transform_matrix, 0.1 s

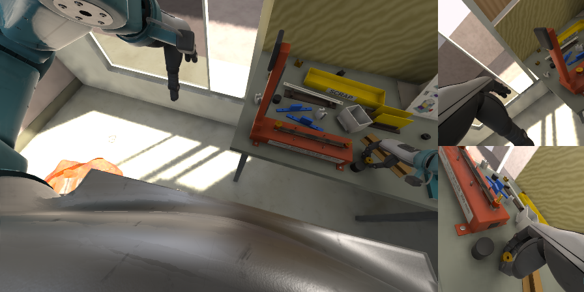R 449 -455 815, 0 0 -100, 94 35 0, 18, tips 16 27 125, 24 59 126, 6 60 125. L 387 158 1107, 0 0 -100, -100 0 0, 96, tips 15 12 123, 21 -106 124, 4 -106 125. Base. Camera 120 15 1361, 42 10 -90, 24 -97 0
right matrix: -0.349 0.937 -0.002 0.449 0.937 0.349 0.001 -0.455 0.002 -0.002 -1.000 0.815; gripper: 0.018; thumb: 0.016 0.027 0.125; index: 0.024 0.059 0.126; middle: 0.006 0.060 0.125
left matrix: 0.000 -1.000 0.000 0.387 -1.000 0.000 0.000 0.158 0.000 0.000 -1.000 1.107; gripper: 0.096; thumb: 0.015 0.012 0.123; index: 0.021 -0.106 0.124; middle: 0.004 -0.106 0.125
base: 0.000 0.000 0.000

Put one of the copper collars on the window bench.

right matrix: -0.350 0.937 -0.004 0.449 0.937 0.350 0.001 -0.455 0.003 -0.003 -1.000 0.813; gripper: 0.003; thumb: 0.016 0.033 0.123; index: 0.023 0.056 0.125; middle: 0.006 0.057 0.124
